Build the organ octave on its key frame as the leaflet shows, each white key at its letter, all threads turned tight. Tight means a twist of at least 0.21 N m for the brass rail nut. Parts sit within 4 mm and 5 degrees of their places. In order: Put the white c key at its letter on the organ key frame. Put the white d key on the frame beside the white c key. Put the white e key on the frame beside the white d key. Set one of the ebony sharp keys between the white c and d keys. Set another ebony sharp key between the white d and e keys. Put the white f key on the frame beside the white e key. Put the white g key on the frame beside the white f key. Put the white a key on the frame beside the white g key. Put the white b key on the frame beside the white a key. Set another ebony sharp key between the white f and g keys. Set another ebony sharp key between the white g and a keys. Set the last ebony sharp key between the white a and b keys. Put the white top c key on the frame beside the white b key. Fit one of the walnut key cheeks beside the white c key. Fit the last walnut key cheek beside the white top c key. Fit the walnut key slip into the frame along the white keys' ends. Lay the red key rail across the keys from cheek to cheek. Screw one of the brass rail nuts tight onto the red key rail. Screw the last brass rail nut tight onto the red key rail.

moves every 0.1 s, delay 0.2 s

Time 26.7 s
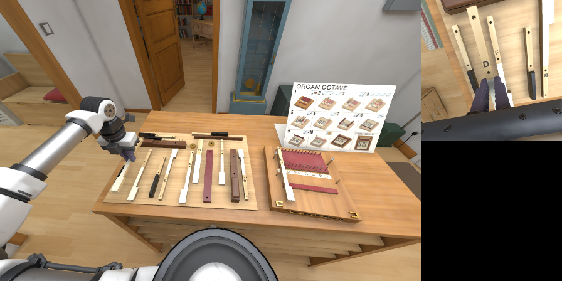C546 R420619338500600501600500496011e407569248

R565499498499502500500
R565500498
R566500497500501499500
R565500497500501499500
R565500498e511495539
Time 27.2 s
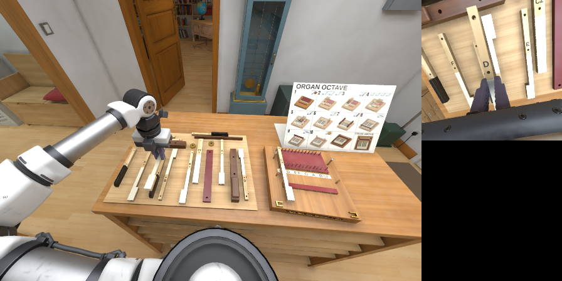C546 R448616337499600500600501494011e409564257

R565500498500501499500
R565500498500502500500
R565499498
R565500497
R565500497500501499500
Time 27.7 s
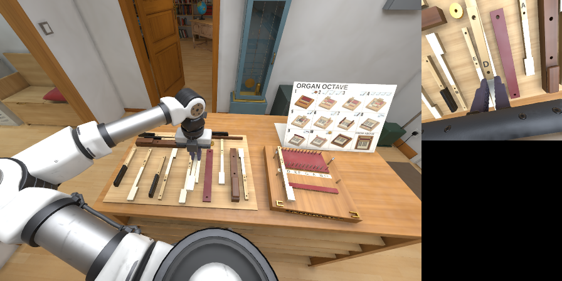C546 R485615336500600500600500492011e415559278

R565500498500502499500
R565500498
R565500498e548495546
R565500498500501499500
R565500498500502499500
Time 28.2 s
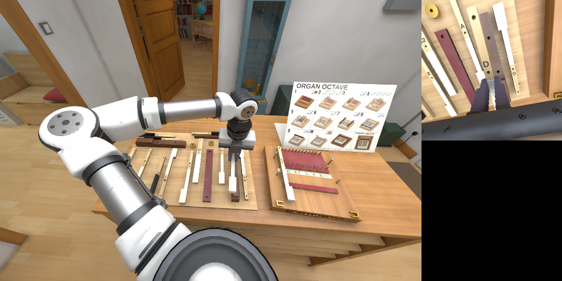C546 R519615335500600500599500490011e434553304

R565500498
R564500498500501500500
R562502498500501500500
R556503498
R541506499
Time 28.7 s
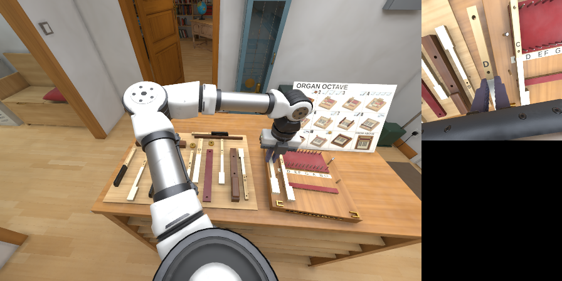C546 R553615334500600500599500488011e464551323

R524508500501501499500
R512507500
R507504500
R503502500
hold
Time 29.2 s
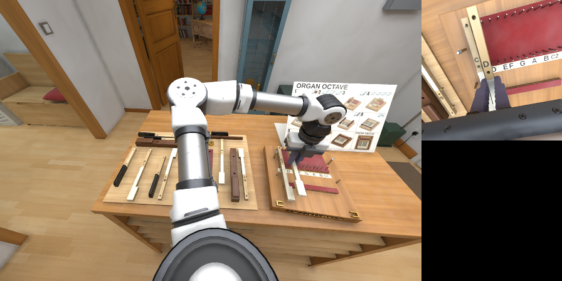C546 R572618333500600500599500486011e482552329

hold
hold
R500506500
R500513500
R500514500
R500510500
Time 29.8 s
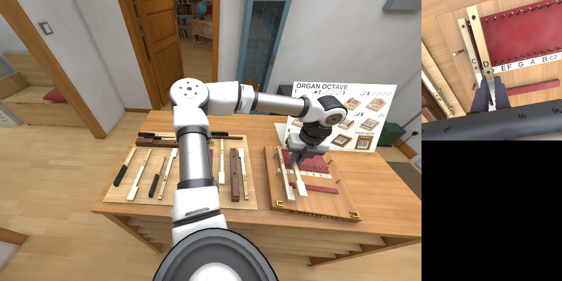C546 R573619333501600500599499486011e483552330

R500509500
R500510500
R500511500
R500511500
hold
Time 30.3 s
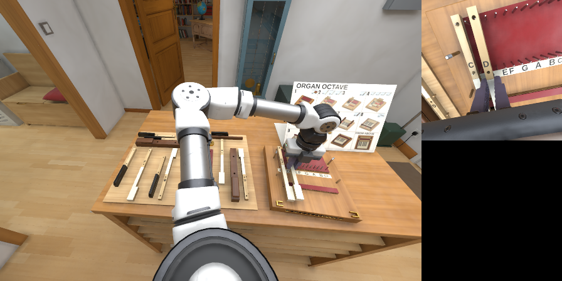C546 R573625333501600500599499486011e483555330

R500502500
hold
hold
R500500500500500500510
R500500500500500500507
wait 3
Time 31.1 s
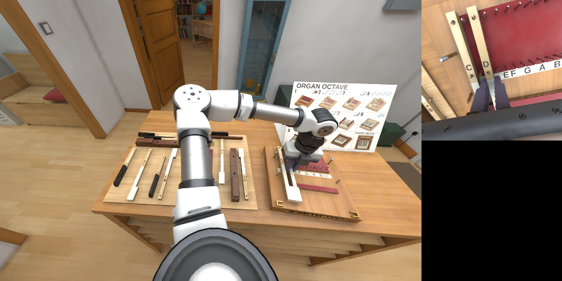C546 R573628333501600500599499486011e483557331

hold
R500494500
R500484500e499497499
R496474500500500500506
R490470500
R476473501500499501500
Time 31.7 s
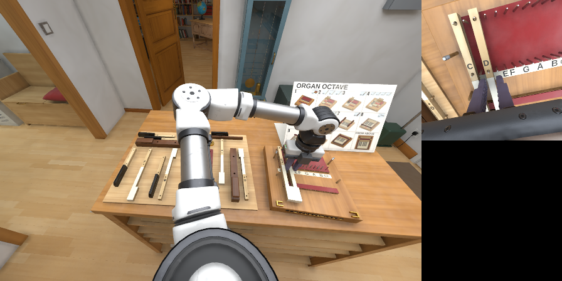C546 R573625333501600501599499486018e483556331

R460482502
R446492502499498500500
R440497502
R438500501500498500500
R438500501
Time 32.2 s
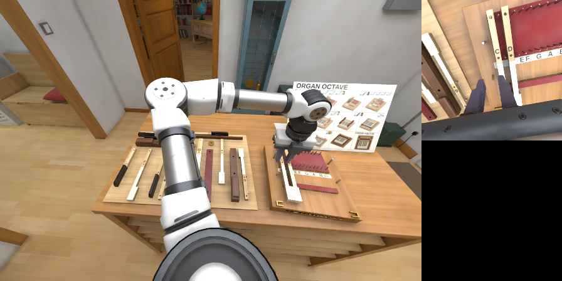C546 R558614333500600500599500488024e467550325

R438500501500498501500
R438500502e448508462
R438501502499498500500e452511459
R438500502500498500500e455511455
R437500502500498501493
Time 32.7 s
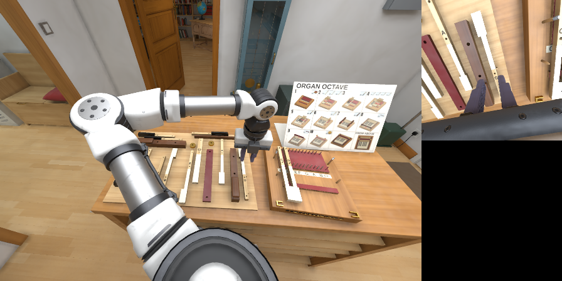C546 R525614334500600501600500491024e438552308

R438500502
R439501502500498500500
R440503502500498500500
R446510501
R455519501500499501500
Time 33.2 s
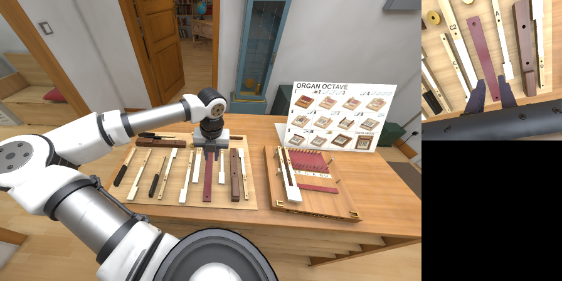C546 R496614335500600501600500493024e418557283

R469524501
R484522501
R495516501
R499511500
R499506500
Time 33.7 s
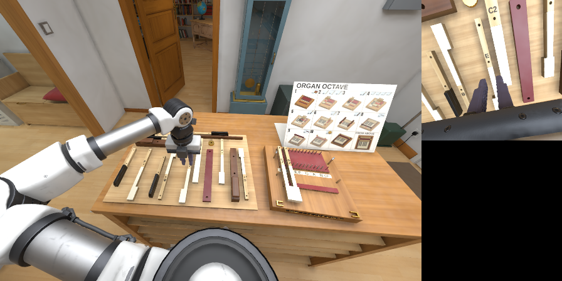C546 R472623335500600500600500496017e411564268

hold
R500500500
hold
hold
R501509500500499500500
R501517500
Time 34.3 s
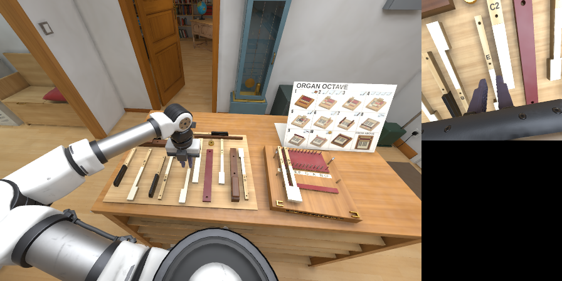C546 R472626335500600501600500496017e411565268

R501521500
R501520500e498513501
R501518499
R501514500500500500483
R500508500
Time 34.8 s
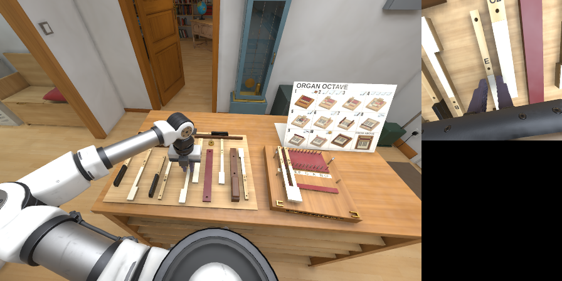C546 R472635335500600501600500496017e410569269

hold
hold
R500499500
R500490500
R500479500
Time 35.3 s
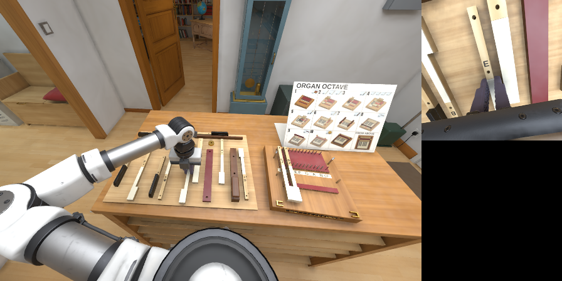C546 R472638335500600500600500496011e410572270

R500470500
R502466500
R509464500
R520465499
R535474499500501500500
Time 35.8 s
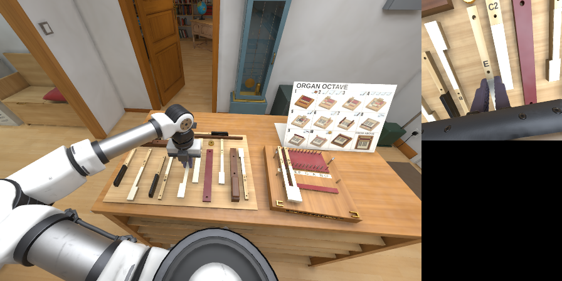C546 R473625335500600501600500496011e411566269

R548484498500502500500
R556493498
R559498498499502500500
R560500498e531494549
R561500498500502499500
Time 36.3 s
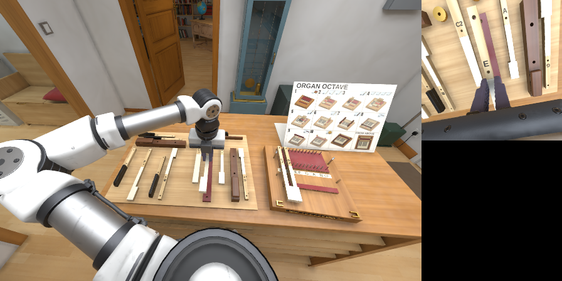C546 R495615335500600501600500495011e418557283

R561500498
R561500498500502499500
R561500498500502500500
R561500498500502500500
R561500498
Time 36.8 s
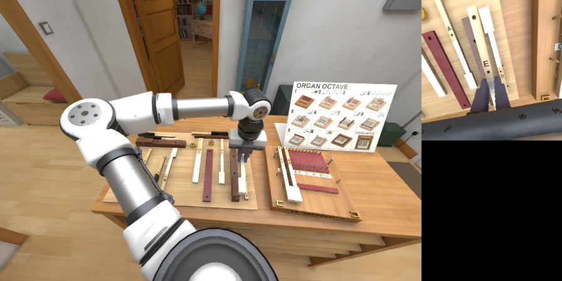C546 R527615334500600500600500491011e437553307

R560500498500502499500
R560500498e555501526
R560501498501502500500e556502522
R557502498e555503517
R552504498500501499500
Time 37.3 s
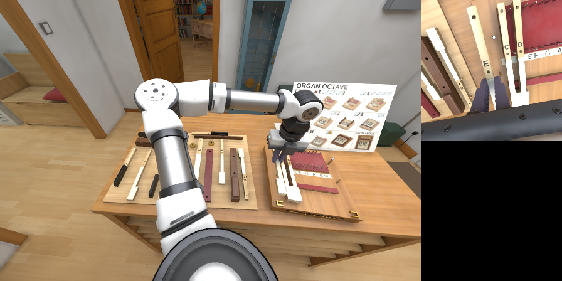C546 R559615333500600500599500488011e466550324

R537506499500501499500
R521508500
R510506500
R506504500
hold
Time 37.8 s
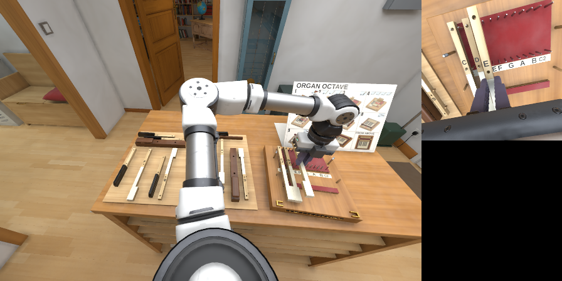C546 R579617332500600500599500487011e488552330

hold
hold
R500507500
R500513499
R500514499
R500510500
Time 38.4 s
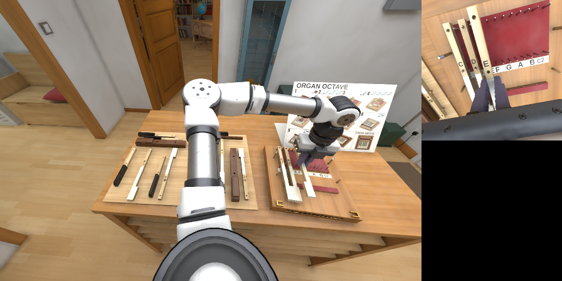C546 R580619332500600500599500487011e490553331

R500509500
R500510500
R500511500
R500511500
R500507500
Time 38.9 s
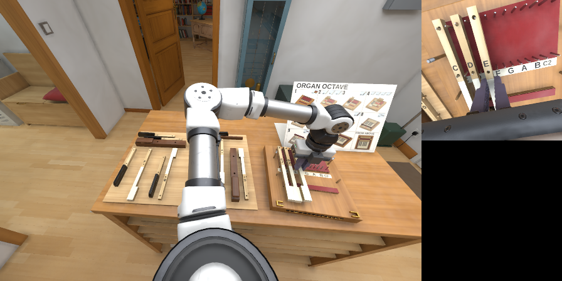C546 R580625332500600500599500486011e490556331

hold
R500501500
hold
R500501500500500500510
R500501500500500500507
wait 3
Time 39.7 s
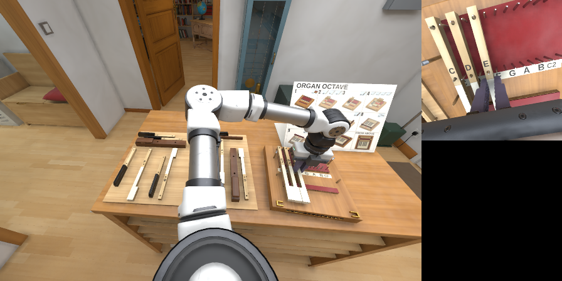C546 R580628332500600500599500486011e490557332

hold
R500498500
R500489500
R499479501
R494471504500497500500
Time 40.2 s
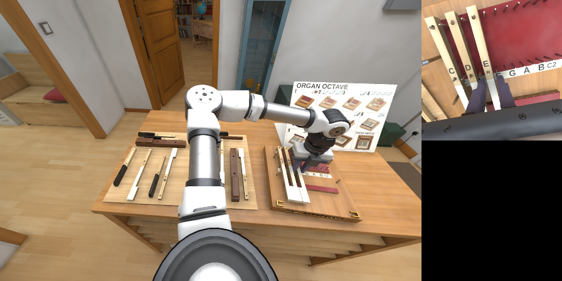C546 R580628332500600500599500486018e490557332

R487470510500492500500
R474477520500485500500
R462487529500478500500
R454495534500473500500
R451499536500471500500
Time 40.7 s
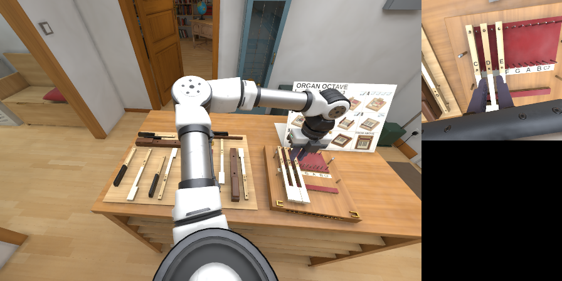C546 R572615338501600501600499502018e484551329

R450500537500470500500
R450500538500470500500e465509491
R450500538500470501500e467517493
R450501538499470501500
R450501537500470500500
